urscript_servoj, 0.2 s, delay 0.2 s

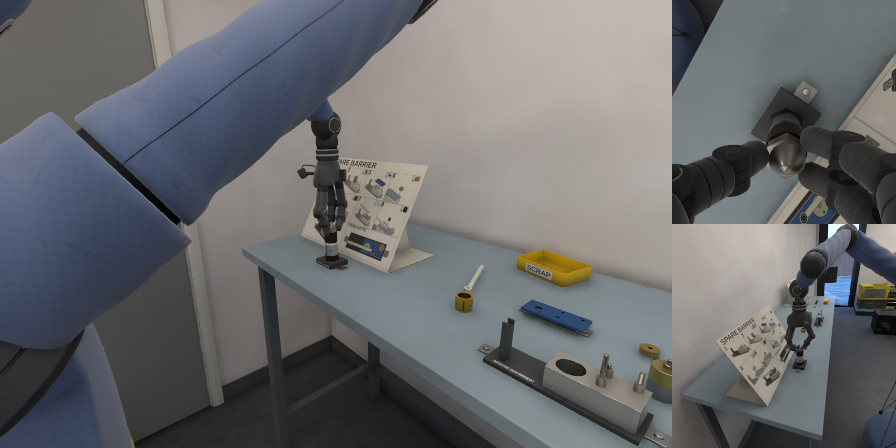R joints 125 5 -114 93 -69 34 151, 738 131 114, 0 0 -100, 90 43 -1, 22, tips 0 -23 176, 15 22 178, -15 22 178. Torso joints 533. Base. Camera 141 -574 389, 63 72 -28, 74 -67 -3
servoj([2.1811, 0.0903, -1.9820, 1.6171, -1.1975, 0.5906, 2.6409])
rq_move(218)
set_thumb([0.000, -0.023, 0.176])
set_index([0.015, 0.022, 0.178])
set_middle([-0.015, 0.022, 0.178])
set_torso([0.533])
set_base([0.000, 0.000, 0.0000])

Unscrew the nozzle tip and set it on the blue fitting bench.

servoj([2.1825, 0.0900, -1.9860, 1.6167, -1.1928, 0.5934, 2.6058])
rq_move(246)
set_thumb([0.000, -0.005, 0.170])
set_index([0.015, 0.008, 0.174])
set_middle([-0.015, 0.009, 0.174])
set_base([0.000, 0.000, -0.0001])
